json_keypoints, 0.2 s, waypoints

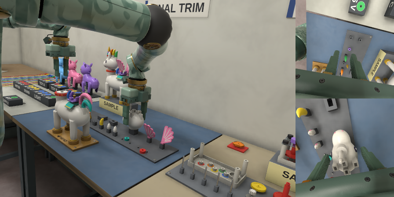R 551 -138 65, 0 0 -100, 100 -7 0, 76. L 482 238 181, 0 0 -100, 100 -7 0, 28. Base. Camera -50 -652 355, 77 59 -25, 62 -78 8
{"right": {"points": [550.7, -137.6, 184.8, 502.9, -134.4, 64.7, 598.8, -140.9, 64.9]}, "left": {"points": [481.9, 238.0, 301.2, 506.1, 236.5, 181.3, 458.3, 239.6, 181.2]}, "base": [0.0, 0.0, 0.000]}

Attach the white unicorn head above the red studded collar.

{"right": {"points": [550.9, -137.7, 181.1, 503.4, -134.4, 60.9, 599.3, -140.9, 61.3]}, "left": {"points": [482.0, 238.2, 301.1, 506.1, 236.6, 181.1, 458.2, 239.7, 181.0]}, "base": [-0.1, 0.0, 0.000]}
